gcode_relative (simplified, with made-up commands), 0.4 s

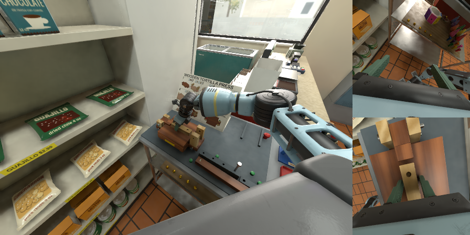R 603 -180 910, 20 16 -97, 61 -80 0, 43. L 188 209 778, 47 -57 -67, -63 -75 20, 110. Base. Head -17 41. Camera 130 -24 1421, 72 -21 -66, -28 -96 0

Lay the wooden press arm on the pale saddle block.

T1 G91 G1 X0.1 Y-0.1 Z5.6
